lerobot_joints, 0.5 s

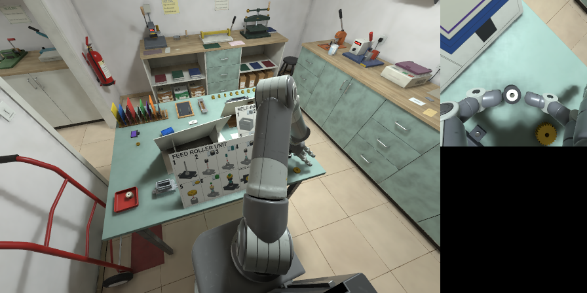R joints 25 54 -30 100 54 22 40, 471 -499 34, 16 -31 -94, -78 -62 7, 33, tips 0 -30 157, 30 120 161, 0 27 159, -30 122 159. Torso joints 860. Base. Head -20 50. Camera 12 130 865, 61 -22 -77, -34 -94 0
{"j1.pos": 25.3, "j2.pos": 53.7, "j3.pos": -30.0, "j4.pos": 100.4, "j5.pos": 54.5, "j6.pos": 21.7, "j7.pos": 39.7, "grip.pos": 22, "thumb_x.pos": 0.0, "thumb_y.pos": -29.9, "thumb_z.pos": 157.3, "index_x.pos": 30.3, "index_y.pos": 120.4, "index_z.pos": 160.9, "middle_x.pos": 0.0, "middle_y.pos": 26.8, "middle_z.pos": 159.3, "ring_x.pos": -30.3, "ring_y.pos": 121.9, "ring_z.pos": 159.3, "t1.pos": 860.1, "forward.pos": 0.0, "left.pos": 0.0, "turn_left.pos": 0.0, "pan.pos": -20.0, "tilt.pos": 49.9}

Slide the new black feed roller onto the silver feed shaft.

{"j1.pos": 27.3, "j2.pos": 55.4, "j3.pos": -27.2, "j4.pos": 99.8, "j5.pos": 57.0, "j6.pos": 19.0, "j7.pos": 38.2, "grip.pos": 22, "thumb_x.pos": 0.0, "thumb_y.pos": -29.6, "thumb_z.pos": 158.4, "index_x.pos": 30.3, "index_y.pos": 124.9, "index_z.pos": 156.8, "middle_x.pos": 0.0, "middle_y.pos": 27.4, "middle_z.pos": 160.3, "ring_x.pos": -30.3, "ring_y.pos": 124.5, "ring_z.pos": 156.8, "t1.pos": 860.1, "forward.pos": 0.0, "left.pos": 0.0, "turn_left.pos": 0.0, "pan.pos": -19.9, "tilt.pos": 49.9}
